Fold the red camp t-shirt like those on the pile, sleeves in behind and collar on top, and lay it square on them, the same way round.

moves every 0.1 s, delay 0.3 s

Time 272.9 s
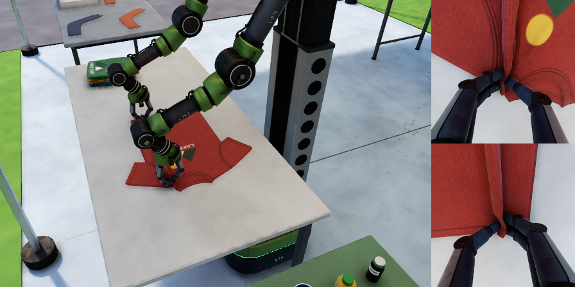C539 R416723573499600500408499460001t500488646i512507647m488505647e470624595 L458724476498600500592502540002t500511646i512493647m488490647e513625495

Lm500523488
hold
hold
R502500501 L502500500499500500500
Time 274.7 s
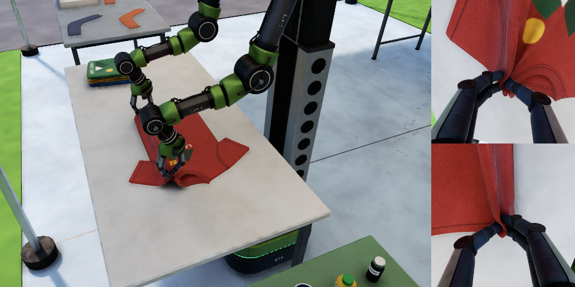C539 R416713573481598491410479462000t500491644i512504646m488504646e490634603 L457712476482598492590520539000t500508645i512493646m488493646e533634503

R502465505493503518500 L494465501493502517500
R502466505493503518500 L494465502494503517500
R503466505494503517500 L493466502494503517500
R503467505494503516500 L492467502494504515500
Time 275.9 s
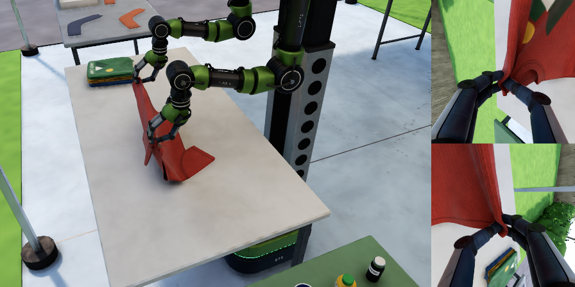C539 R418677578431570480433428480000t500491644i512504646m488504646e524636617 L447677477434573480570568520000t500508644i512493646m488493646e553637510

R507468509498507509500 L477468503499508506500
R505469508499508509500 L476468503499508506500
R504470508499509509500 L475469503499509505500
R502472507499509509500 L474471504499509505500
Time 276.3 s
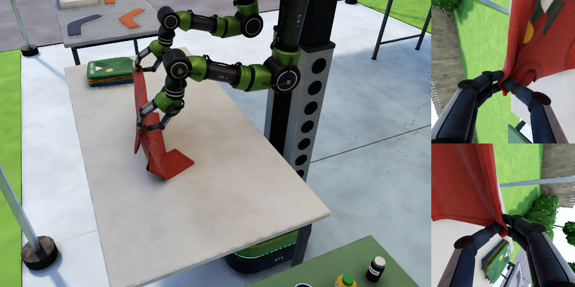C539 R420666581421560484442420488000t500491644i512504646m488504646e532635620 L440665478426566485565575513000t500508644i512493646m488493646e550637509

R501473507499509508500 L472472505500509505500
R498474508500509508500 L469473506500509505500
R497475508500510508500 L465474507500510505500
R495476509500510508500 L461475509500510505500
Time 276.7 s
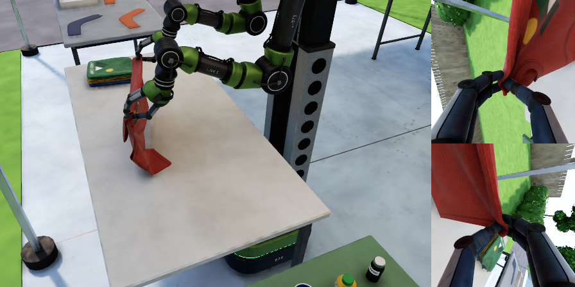C539 R421654584413549492451413496000t500491644i512504646m488504646e536634623 L429653479421561493560580505000t500508644i512493646m488493646e539635506

R494476509500511508500 L458476512500511505500
R494477510501511508500 L455477513500511504500
R494478510501511508500 L453478515500511504500
R493480510501511507500 L452479515501510504500
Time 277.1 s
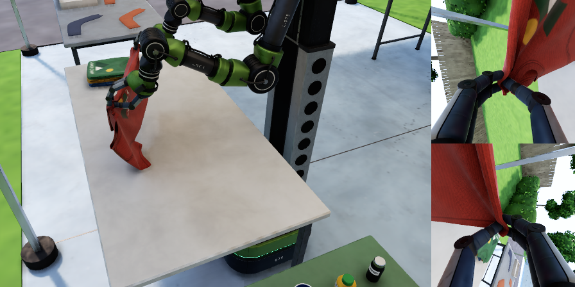C539 R420646587409542502458409501000t500491644i512504646m488504646e535634624 L418645482417556502556583499000t500508644i512493646m488493646e531633503

R493481510501510507500 L453480516501510504500
R492482509501510506500 L454481516501510503500
R492483508502510506500 L456483516500511502500
R492485507502510505500 L459484515500510502500
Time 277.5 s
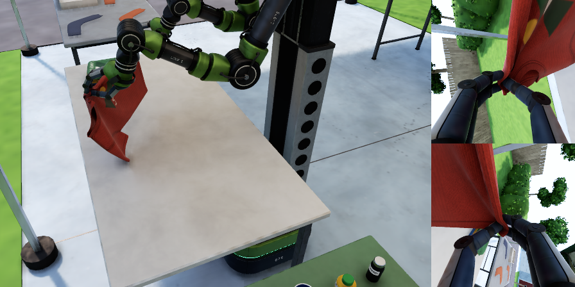C539 R416637591407533516468406506000t500492644i512504646m488504646e531635623 L399637487416552514551585491000t500507644i512493646m488493646e512625500

R492487506502509505500 L462486515500509502500
R492488505501508504500 L464487514501508502500
R493489504501508504500 L467489513500507501500
R493491503501507503500 L470490512500507501500
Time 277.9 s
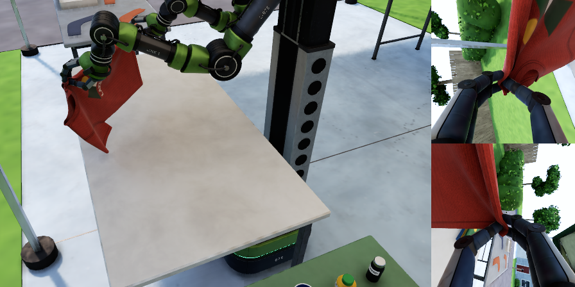C539 R413632594407527526474404507000t500492644i512504646m488504646e528635621 L384632493417550524548587486000t500507644i512493646m488493646e502618499

R494492503501506503500 L473491512500506501500
R494493503501506503500 L476492511501505501500
R495494502501505502500 L479493510500505501500
R495495502501504502500 L482494508500504501500
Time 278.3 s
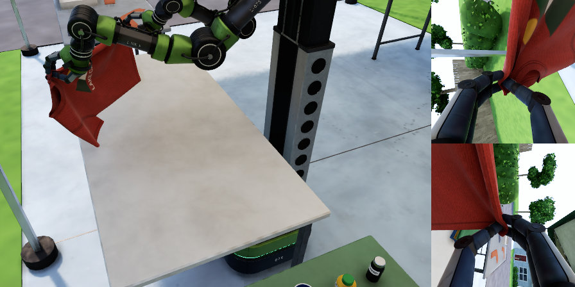C539 R410628596409522536480402508000t500492644i512504646m488504646e522636618 L370628498419549533545587482000t500507644i512493646m488493646e489607498

R496496502501503501500 L485495506500504500500
R497496501501503501500 L489496505
R499497501500503501500 L492497504500502500500
R500498500 L496497503
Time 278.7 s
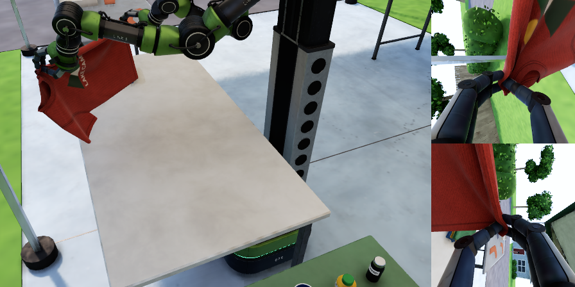C539 R408626596411519541482402508000t500492644i512504646m488504646e519637616 L363626501420548537543588480000t500507644i512493646m488493646e484601498

hold
L501498501
hold
hold
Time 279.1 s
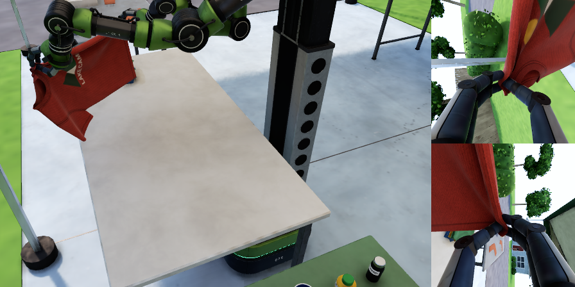C539 R407625597412518545484402508000t500492644i512504646m488504646e517637615 L359625503422548540543588479000t500507644i512493646m488493646e480596499

hold
hold
hold
hold
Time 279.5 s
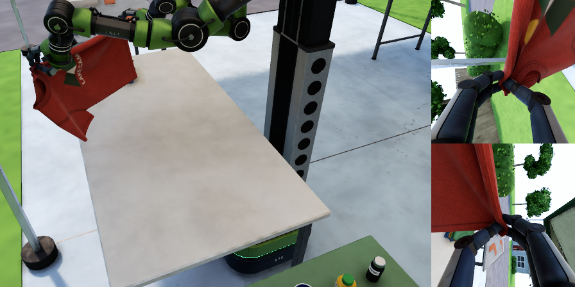C539 R407625597412518545484402508000t500492644i512504646m488504646e517637615 L359625503422548540543588479000t500507644i512493646m488493646e480596499

hold
hold
hold
hold
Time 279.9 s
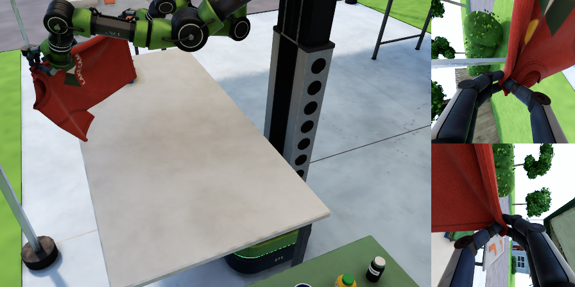C539 R406625597412518545484402508000t500492644i512504646m488504646e517637615 L359625503422548540543588479000t500507644i512493646m488493646e480596499

hold
hold
hold
hold
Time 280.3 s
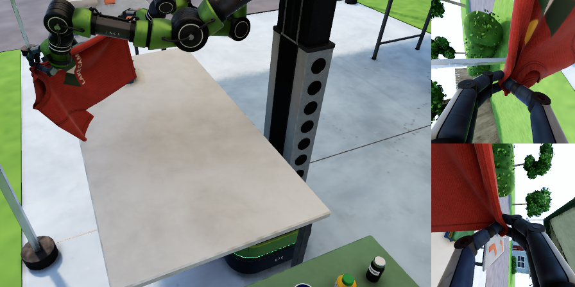C539 R407625597412518545484402508000t500492644i512504646m488504646e517637615 L359625503422548540543588479000t500507644i512493646m488493646e480596499

B500500498
B498502491
B495504479
B491506467
B488508456
B486510446
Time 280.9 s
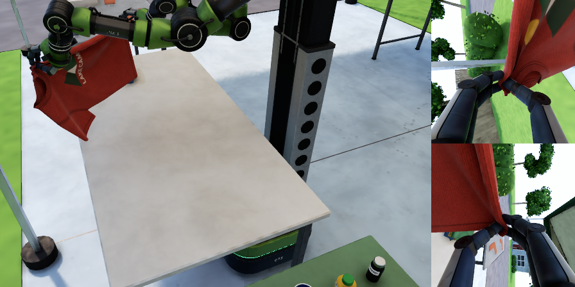C539 R407625599413518546484402509000t500492644i512504646m488504646e518637615 L358625506422548541542588478000t500507644i512493646m488493646e480596499

R503499500 L503498500500500501500 B485512437
B483513431
B482514427
B482514424
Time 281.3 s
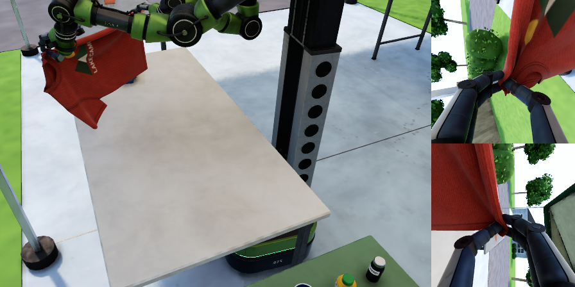C539 R420625619421518558485402511000t500492644i512504646m488504646e530637618 L358625534429548552539588472000t500507644i512493646m488493646e477596508

B482515424
B482514426
B483513429
B484512435
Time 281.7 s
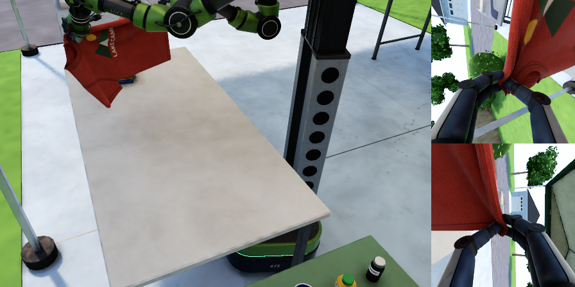C539 R444625644436518574488402514000t500492644i512504646m488503646e550637619 L364625575442547566531588464000t500507644i512493646m488493646e475596523

B486511443
R500499499501500500500 B488509453
B491507463
B494504475
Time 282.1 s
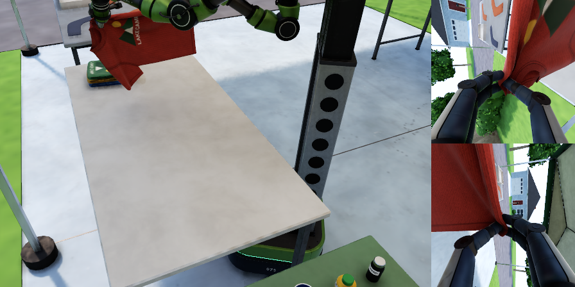C539 R470625662452518586491402516000t500492644i512504646m488503646e570637616 L378625612457547577523588458000t500507644i512493646m488493646e476596538

L500499499 B497502487
hold
hold
hold
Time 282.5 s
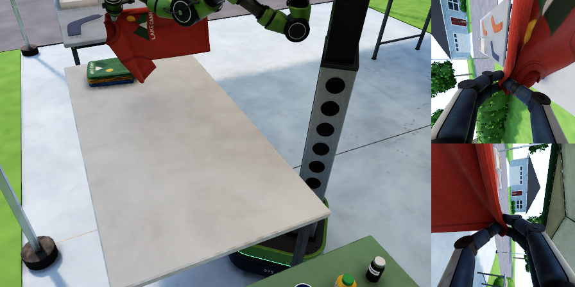C539 R484625669461518591493402516000t500492644i512504646m488503645e581637612 L388625628465547581519588456000t500507644i512493646m488493646e477596547

R502499498
hold
hold
hold
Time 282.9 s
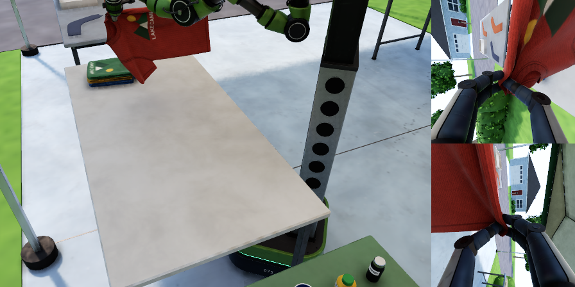C539 R484625669461518591493402516000t500492644i512504646m488503645e581637612 L387625628465547581519588456000t500507644i512493646m488493646e477596547

hold
hold
hold
hold
hold
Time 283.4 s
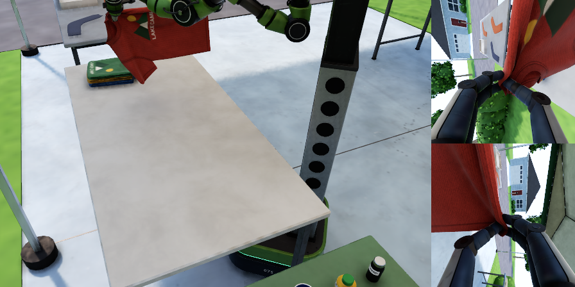C539 R484625669461518591493402516000t500492644i512504646m488503645e581637612 L388625628465547581519588456000t500507644i512493646m488493646e477596547

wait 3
R501501499 L501501499
R501504499499500500500 L501504498
R501507498 L501507497499500500500
R501510497498500499500 L501510496
R502513495498500499500 L501512494499500499500
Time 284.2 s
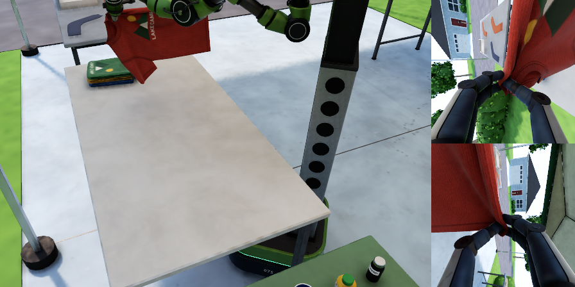C539 R484626669461518591493402516000t500492644i512504646m488503645e581637612 L387626628465547581519588456000t500507644i512493646m488493646e477596547

R503516494497500499500 L502515492498500499500
R503518492496500499500 L503517490
R504519490496499498500 L504519488498500500500
R506519486496499498500 L506519484498500499500
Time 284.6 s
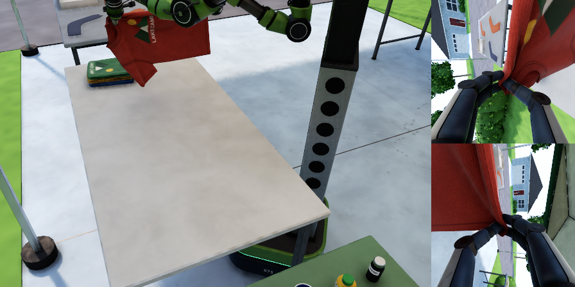C539 R484630668462520590492402519000t500492644i512504646m488503645e582637612 L388630627466549580519587455000t500507644i512493646m488493646e478597546

R508518483496500498500 L508518481497500499500
R510517479495500498500 L510517478497500499500
R511516475495500498500 L511516475497500499500
R513516472495500498500 L512516473497500499500
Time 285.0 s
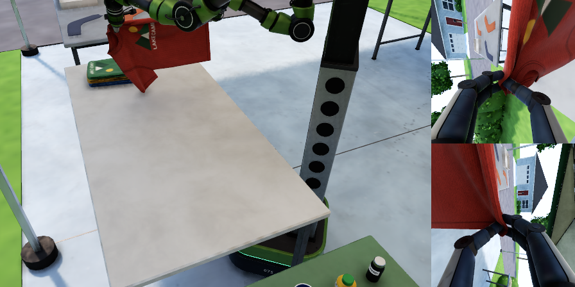C539 R486638664462526589489403524000t500492644i512504646m488503645e586636612 L389637622466552579521586453000t500507644i512493646m488493646e480601544

R513515471496500498500m500478488 L513515472497500499500
R513515472496500499500 L513515472497500499500
R513516473495500498500 L512515473498500499500
R512516474495500498500 L512516474498500499500
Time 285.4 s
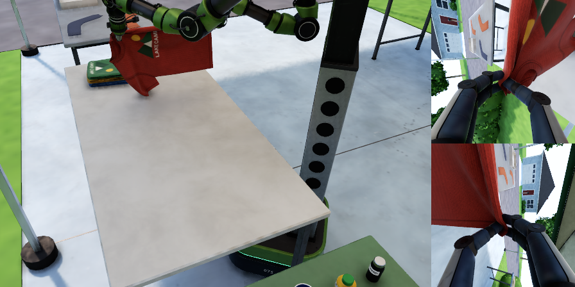C539 R489643656462531587487405529000t500492644i512504646m488503645e590636613 L393643614467555577522584450000t500507644i512493646m488493646e483606540

R512516475495500498500 L511516474498500499500
R512516475496500498500 L511515474497500499500
R512515475496500498500 L511515475497500499500
R511515475496500498500 L512516475497500499500
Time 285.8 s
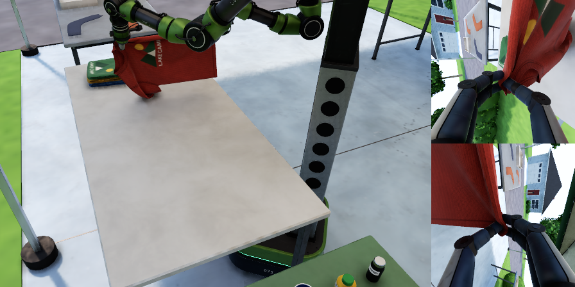C539 R494650645463538585485407534000t500492644i512504646m488503646e594635615 L397649603468558575523582447000t500507644i512493646m488493646e489614534

R512516475495500499500 L511516475498500499500
R512516475495500499500 L512517475497500499500
R512517475495500498500 L512517475497500499500
R512517475496500498500 L512517474497500499500
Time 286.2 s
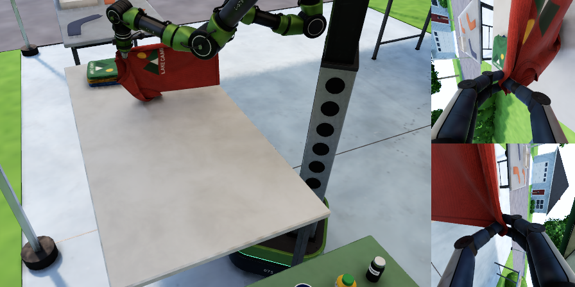C539 R497655637464542583483409538000t500492644i512504646m488503646e596635617 L400655596468560573524580445000t500507644i512493646m488493646e492618530

R512518474496500498500 L512518473497500499500
R512519473495500498500 L512518473497500499500
R512519474495500498500 L512519473497500499500
R513520474494500497500 L512520473497500499500
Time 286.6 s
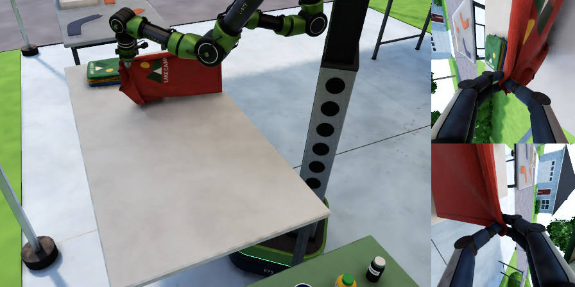C539 R502662627465547581481412544000t500492644i512504646m488503646e597634621 L405662585469564571525577442000t500507644i512493646m488493646e498623525

R513520474494500497500 L512520474497500499500
R513521473494500497500 L512521474497500498500
R512521473494500498500 L512521474496500498500
R512522474493500498500 L512522474496500498500
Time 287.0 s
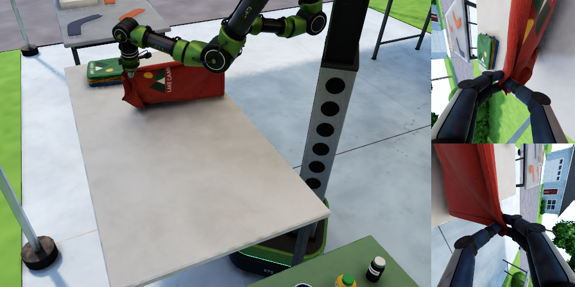C539 R505668619466553578479415548000t500492644i512504646m488503646e597634623 L409668577470566569526575439000t500507644i512493646m488493646e502625522

R512523474493500497500 L512523473496500499500
R513524474493500497500 L512524473496500499500
R512525474493500497500 L512525473495501498500
R512526474492500497500 L512526473495500498500
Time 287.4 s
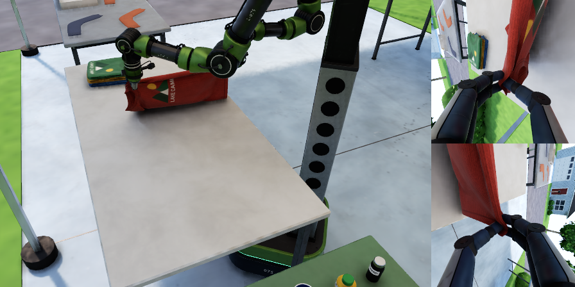C539 R509676609468559574476419554000t500492644i512504646m488503646e595634625 L413676568472570566528572436000t500507644i512493646m488494646e506628519

R512527474492500496500 L512527474495500498500
R512527474492500496500 L512528474495500498500
R512527474492500497500 L512527474495500498500
R513527474492500497500 L512527474495500498500
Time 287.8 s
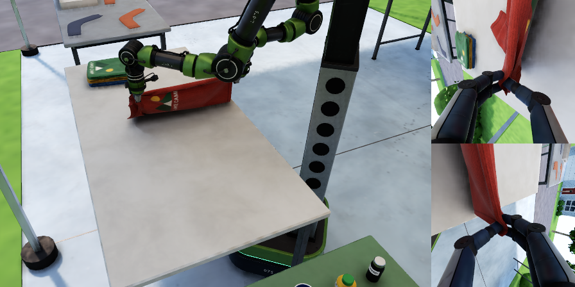C539 R513686600470566569473425561000t500492644i512504646m488503646e593634626 L417686558473574562529567432000t500507644i512493646m488494646e510630516

R513527475492500497500 L512526474495500499500
R512526475492500497500 L512526474495500499500
R512525475492500497500 L512525475495500499500
R511524476492500497500 L512525475496500498500
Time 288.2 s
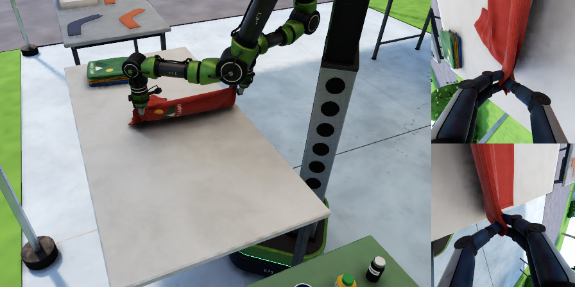C539 R518696591473573562470432567000t500492644i512504646m488503646e591635626 L421696549476578558531563429000t500507644i512493646m488494646e513631513

R511524477493500497500 L511524477496500498500
R511522479493500497500 L510521478496500499500
R510521480494500498500 L509520480496500499500
R509519481494500498500 L509518481496500499500
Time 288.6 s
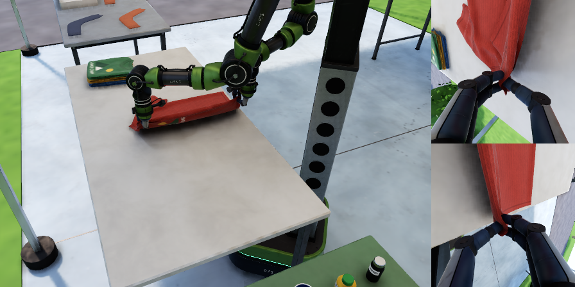C539 R521705582476580555468439573000t500492644i512504646m488503646e588635625 L425705540477581554532558425000t500507644i512493646m488494646e516632511

R508517483495500498500 L508517483
R508515485495500498500 L508515484497500499500
R507514487496500498500 L507514486
R506512488496500498500 L506512488498500499500
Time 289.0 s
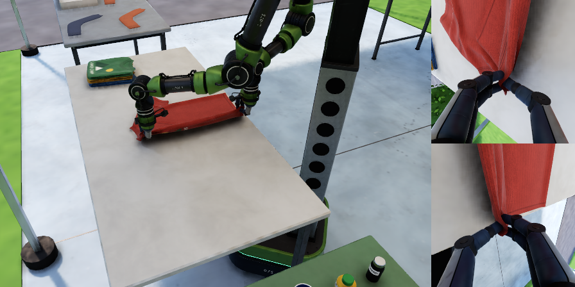C539 R525713573478584549466446577000t500492644i512504646m488503646e585636623 L428713532479584550533554423000t500507644i512493646m488494646e517633510

R506511489497500499500 L506511489498500499500
R505509490497500499500 L505509491
R505508492497500499500 L504507492498500500500
R504506494 L503506493
